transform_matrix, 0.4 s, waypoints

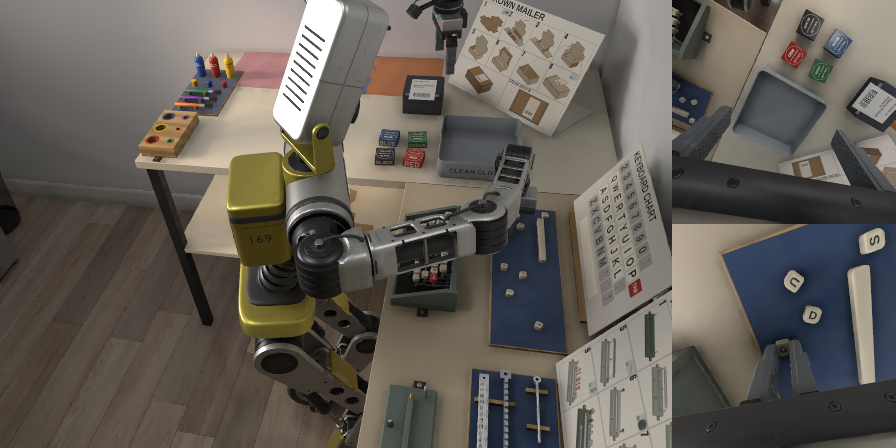R 486 76 22, 0 0 -100, 95 -33 0, 14. L 388 392 316, 0 0 -100, 0 100 0, 110. Base. Camera 73 -932 1051, 1 73 -69, 99 -7 -7
right matrix: 0.325 0.946 0.000 0.486 0.946 -0.325 -0.005 0.076 -0.004 0.001 -1.000 0.022; gripper: 0.014
left matrix: -1.000 -0.001 0.000 0.388 -0.001 1.000 0.000 0.392 0.000 0.000 -1.000 0.316; gripper: 0.110
base: 0.000 0.000 0.000

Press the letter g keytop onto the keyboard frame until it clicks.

right matrix: 0.631 0.776 0.002 0.440 0.776 -0.631 -0.004 0.065 -0.002 0.004 -1.000 0.077; gripper: 0.000
